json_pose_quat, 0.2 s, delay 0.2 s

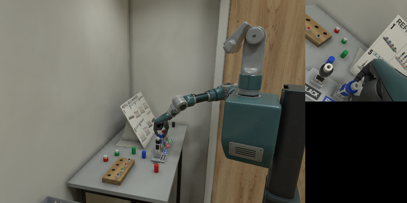R 503 -222 112, -1 0 -100, 97 26 -1, 14, tips 14 25 124, 15 64 125, 7 45 69, -10 42 62, -22 41 56. Base. Camera 1 799 617, 46 -85 -26, -88 -48 1
{"arm": {"position": [0.503, -0.222, 0.112], "rotation": [0.001, -0.609, -0.793, 0.003], "gripper": 0.014, "thumb": [0.014, 0.025, 0.124], "index": [0.015, 0.064, 0.125], "middle": [0.007, 0.045, 0.069], "ring": [-0.010, 0.042, 0.062], "little": [-0.022, 0.041, 0.056]}, "base": [0.000, 0.000, 0.000]}

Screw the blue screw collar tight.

{"arm": {"position": [0.503, -0.221, 0.112], "gripper": 0.010, "thumb": [-0.002, 0.030, 0.124], "index": [0.031, 0.061, 0.125]}}
